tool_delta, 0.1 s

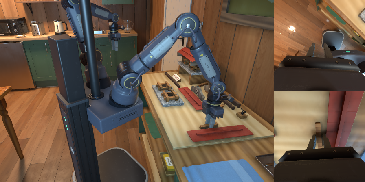R 367 580 771, 0 100 0, 24 0 -97, 23. L -172 327 1396, 0 100 0, 62 0 -78, 29. Base. Camera 610, -1 44 90, 100 1 0

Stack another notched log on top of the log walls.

R500499500500500500477 L500500500 B500500500
